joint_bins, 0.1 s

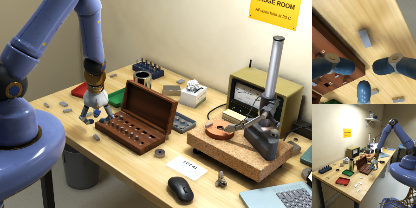R joints 9 37 16 131 -13 7 -98, 421 72 72, 11 15 -98, -42 90 9, 25, tips 0 -21 133, 18 10 132, -18 10 132. Torso joints 572. Base. Camera -467 -1067 942, 64 60 -48, 70 -71 3

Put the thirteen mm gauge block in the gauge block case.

129 133 127 128 127 122 127 45 128 128 128 128 128 128 128 128 128 128 128 128 128
